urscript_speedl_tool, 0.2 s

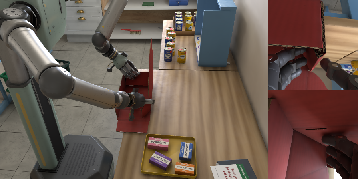R 17 805 1022, 46 57 68, -87 17 45, 49, tips 0 -37 145, 23 23 142, 0 30 147, -23 30 147. L -33 763 1226, 70 71 -4, 7 -2 100, 22, tips 0 22 144, 23 -21 147, 0 -18 146, -23 -28 146. Base. Camera 1642, -3 58 81, 100 5 0

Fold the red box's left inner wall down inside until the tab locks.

speedl(in_tool([0.000, 0.000, 0.000, 0.00, 0.00, 0.00]), a=5) # right
rq_move(160) # right
set_thumb([0.000, 0.000, 0.000]) # right
set_index([0.000, 0.000, 0.000]) # right
set_middle([0.000, 0.000, 0.000]) # right
set_ring([0.000, 0.000, 0.000]) # right
speedl(in_tool([-0.006, 0.007, -0.001, 0.05, 0.00, 0.04]), a=5) # left
rq_move(210) # left
set_thumb([0.000, 0.000, 0.000]) # left
set_index([0.000, 0.000, 0.000]) # left
set_middle([0.000, 0.000, 0.000]) # left
set_ring([0.000, 0.000, 0.000]) # left
set_base([0.000, 0.000, 0.00])
